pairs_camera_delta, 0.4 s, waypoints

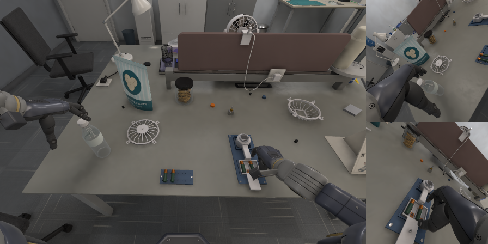R 285 163 622, 0 55 84, 2 -84 55, 34, tips 15 13 125, 15 81 125, 6 43 74, -10 40 65, -22 40 59. L -337 26 475, 0 67 74, -42 67 -61, 96, tips 15 12 123, 21 -106 124, 4 -106 125, -13 -107 122, -28 -104 102. Base. Head 0 48. Camera 625, 0 -67 -74

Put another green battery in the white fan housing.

R: position x=+0 y=-7 z=-2 rotation rx=-11.6 ry=+0.0 rz=+0.0 grip=-1 thumb thumb_x=+0 thumb_y=+0 thumb_z=+0 index index_x=+0 index_y=+1 index_z=+0 middle middle_x=+0 middle_y=+0 middle_z=+0 ring ring_x=+0 ring_y=+0 ring_z=+0 little little_x=+0 little_y=-1 little_z=+1 | L: position x=+0 y=+0 z=+1 rotation rx=+0.0 ry=+0.1 rz=-0.1 | base forward=+0 left=+0 turn_left=+0.0
